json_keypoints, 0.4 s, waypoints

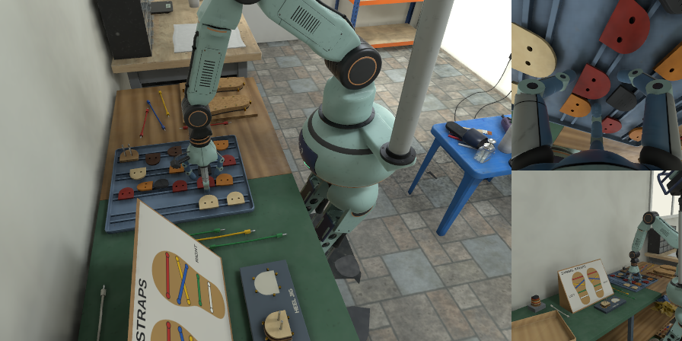R 421 7 22, 0 0 -100, -5 -100 0, 69, tips 0 -42 146, 37 21 146, -37 21 146. Base. Camera 460 800 797, -18 -70 -69, -97 24 0
{"arm": {"points": [420.6, 6.6, 141.9, 422.7, 51.4, 22.0, 418.3, -37.5, 21.7], "thumb": [0.0, -42.4, 146.1], "index": [36.7, 21.4, 146.3], "middle": [-37.0, 21.3, 145.9]}, "base": [0.0, 0.0, 0.000]}

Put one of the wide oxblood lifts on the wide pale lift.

{"arm": {"points": [420.0, 6.5, 141.1, 421.9, 47.2, 21.3, 418.3, -33.3, 21.0], "thumb": [0.0, -38.4, 146.1], "index": [32.7, 19.4, 146.3], "middle": [-33.0, 19.3, 145.9]}, "base": [-0.5, 0.0, 0.000]}
